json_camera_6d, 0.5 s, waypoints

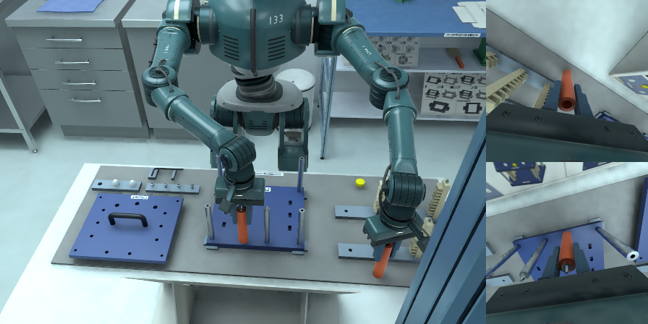R -2 138 1027, 4 74 67, -99 -4 10, 23. L 322 209 959, 3 74 67, -97 19 -16, 24. Base. Camera 901, -4 -74 -67
{"right": {"position": [-0.002, 0.138, 1.027], "rotation": [-0.099, 0.669, -0.737, -0.994, -0.037, 0.100], "gripper": 0.023}, "left": {"position": [0.322, 0.209, 0.959], "rotation": [0.245, 0.646, -0.723, -0.969, 0.190, -0.159], "gripper": 0.024}, "base": [0.000, 0.000, 0.000]}

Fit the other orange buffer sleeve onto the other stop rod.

{"right": {"position": [-0.002, 0.138, 1.027], "rotation": [-0.099, 0.669, -0.736, -0.994, -0.036, 0.101], "gripper": 0.042}, "left": {"position": [0.322, 0.207, 0.958], "rotation": [0.239, 0.646, -0.725, -0.970, 0.186, -0.154], "gripper": 0.000}, "base": [0.000, 0.000, 0.000]}
